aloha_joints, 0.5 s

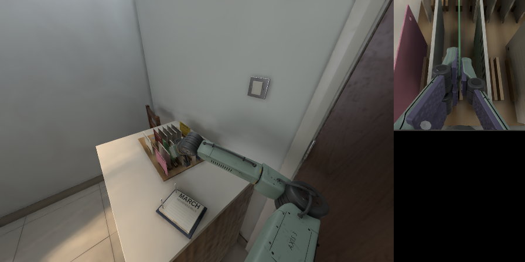R joints 43 85 -79 119 66 -59 33, 759 250 102, 52 55 -65, 73 -68 0, 2. Torso joints 616. Base. Camera 245 18 550, 85 17 -50, 20 -98 0
[0.749, 1.488, -1.387, 2.081, 1.145, -1.026, 0.581, 0.01, 0.616, 0.000, 0.000, 0.000]

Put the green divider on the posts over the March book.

[0.732, 1.550, -1.297, 2.055, 1.245, -1.076, 0.565, 0.00, 0.620, 0.000, 0.000, 0.000]
